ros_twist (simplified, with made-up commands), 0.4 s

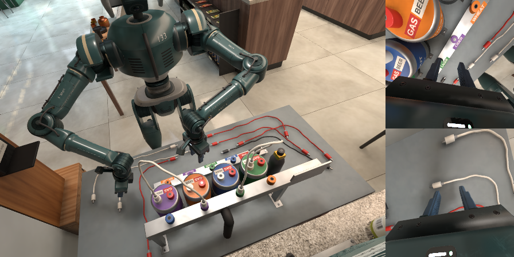R 425 -299 84, -5 -40 -92, -99 10 1, 46. L 440 60 168, 1 -5 -100, -94 -35 0, 41. Base. Camera 868 -19 868, -63 12 -76, 30 95 -10

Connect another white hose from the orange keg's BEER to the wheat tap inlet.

right_twist: {linear: {x: 0.023, y: -0.031, z: -0.030}, angular: {x: 0.01, y: 0.00, z: 1.20}}
right_gripper: {position: 0.046}
left_twist: {linear: {x: -0.109, y: 0.008, z: -0.077}, angular: {x: 0.52, y: 0.15, z: -0.30}}
left_gripper: {position: 0.046}
cmd_vel: {linear: {x: 0.000, y: 0.000}, angular: {z: 0.000}}
